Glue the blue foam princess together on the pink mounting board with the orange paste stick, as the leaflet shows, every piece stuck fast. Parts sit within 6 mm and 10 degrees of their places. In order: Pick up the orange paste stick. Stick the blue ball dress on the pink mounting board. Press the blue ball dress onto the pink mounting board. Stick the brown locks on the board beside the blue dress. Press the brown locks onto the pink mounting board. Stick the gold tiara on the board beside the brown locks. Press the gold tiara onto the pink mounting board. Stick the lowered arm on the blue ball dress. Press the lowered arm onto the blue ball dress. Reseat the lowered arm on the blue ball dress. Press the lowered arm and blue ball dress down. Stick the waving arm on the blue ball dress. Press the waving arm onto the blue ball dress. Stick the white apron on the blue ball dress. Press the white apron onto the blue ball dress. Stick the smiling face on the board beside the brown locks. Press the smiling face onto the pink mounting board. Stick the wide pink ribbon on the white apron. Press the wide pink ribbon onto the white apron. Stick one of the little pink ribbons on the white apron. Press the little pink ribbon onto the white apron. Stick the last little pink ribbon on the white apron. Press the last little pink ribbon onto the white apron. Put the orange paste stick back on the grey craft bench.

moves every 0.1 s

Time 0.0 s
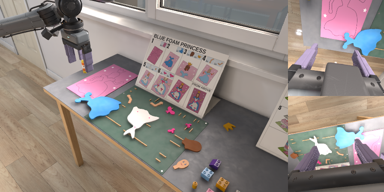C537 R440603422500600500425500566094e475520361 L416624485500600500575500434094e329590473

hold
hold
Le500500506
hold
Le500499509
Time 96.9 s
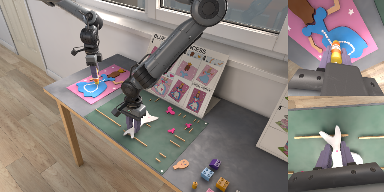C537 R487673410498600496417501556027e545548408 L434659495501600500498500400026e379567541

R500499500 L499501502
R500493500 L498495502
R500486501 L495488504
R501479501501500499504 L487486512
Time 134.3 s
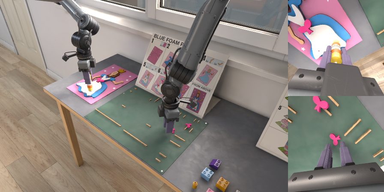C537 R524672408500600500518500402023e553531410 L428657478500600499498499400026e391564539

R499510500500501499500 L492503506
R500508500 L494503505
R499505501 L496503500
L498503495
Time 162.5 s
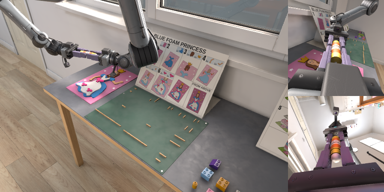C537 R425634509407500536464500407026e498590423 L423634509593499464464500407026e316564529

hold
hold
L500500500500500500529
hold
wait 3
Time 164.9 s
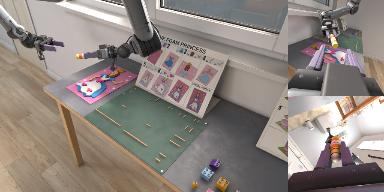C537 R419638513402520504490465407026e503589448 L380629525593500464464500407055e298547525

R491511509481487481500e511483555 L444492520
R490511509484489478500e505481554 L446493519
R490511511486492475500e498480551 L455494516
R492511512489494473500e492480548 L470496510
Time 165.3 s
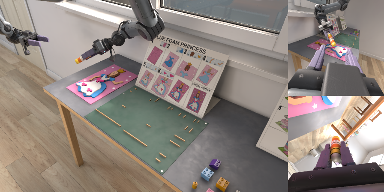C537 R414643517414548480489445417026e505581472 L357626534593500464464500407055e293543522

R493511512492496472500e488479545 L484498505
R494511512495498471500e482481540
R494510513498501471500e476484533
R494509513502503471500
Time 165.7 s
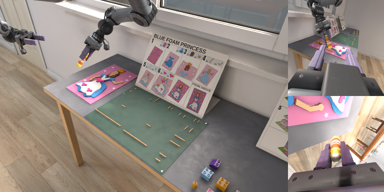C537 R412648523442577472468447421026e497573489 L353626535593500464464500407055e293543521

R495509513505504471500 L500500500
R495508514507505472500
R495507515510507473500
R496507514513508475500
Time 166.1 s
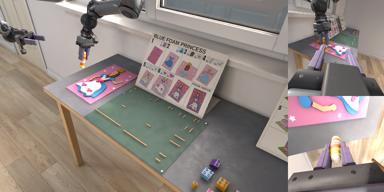C537 R410652528473595482446470421026e483568498 L353626535593500464464500407055e293543521

R497510512512507480500
R498515508509505487500
R499518504505503493500
R499520501502501497500
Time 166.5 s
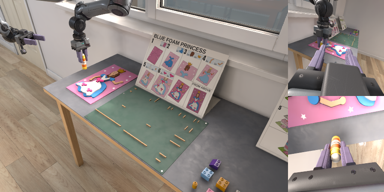C537 R409658533499600499435499424026e472567500 L353626535593500464464500407055e293543521

R500518500
R499512500
R500506500
hold
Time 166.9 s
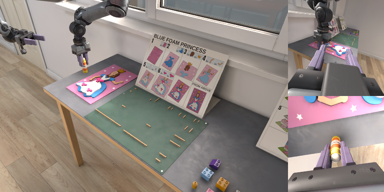C537 R409664533500600500435500424026e469568499 L353626535593500464464500407055e293543521

hold
R500500500500500500536
hold
hold
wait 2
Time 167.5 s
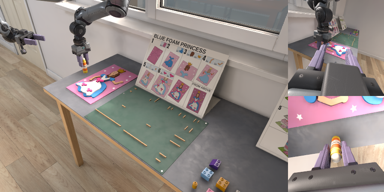C537 R409664533500600500435500424038e469568499 L353626535593500464464500407055e293543521

hold
hold
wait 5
R500499500
R500493500
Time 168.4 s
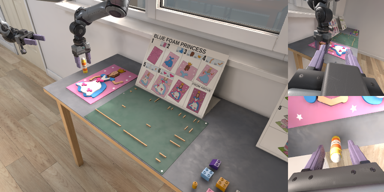C537 R409664533500600500435500424062e469568499 L353626535593500464464500407055e293543521

R500484500
R501470499
R503459497
R511461491e520492508
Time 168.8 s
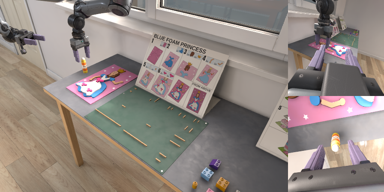C537 R409651533499600500435500424062e474566500 L353626535593500464464500407055e293543521

R521470481e532485512
R533480470e544480512
R541487463e549475510
R543490459e549470510
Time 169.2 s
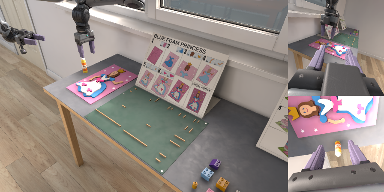C537 R422641521500600501435500424062e491559505 L353626535593500464464500407055e293543521

R543489459e545464510
R543489459e540459509
R543489460e536462504
R541490461e536476494
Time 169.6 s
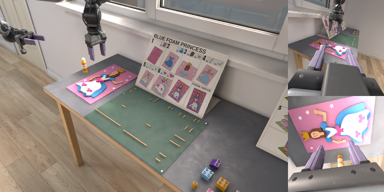C537 R440636504500600501435500424062e509543508 L353626535593500464464500407055e293543521

R537491465
R526494474
R516496485
R507498494
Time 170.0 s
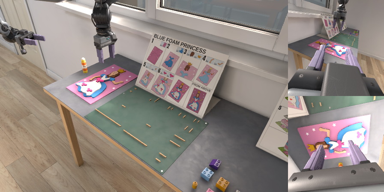C537 R452633492500600500435500424062e521539502 L353626535593500464464500407055e293543521

hold
hold
R500500500
hold
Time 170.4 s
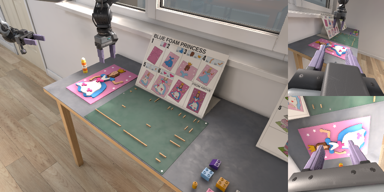C537 R453633492500600500435500424062e521539502 L353626535593500464464500407055e293543521

hold
hold
hold
hold
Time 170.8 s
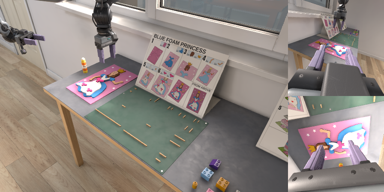C537 R453633492500600500435500424062e521539502 L353626535593500464464500407055e293543521

hold
hold
hold
hold
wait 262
done
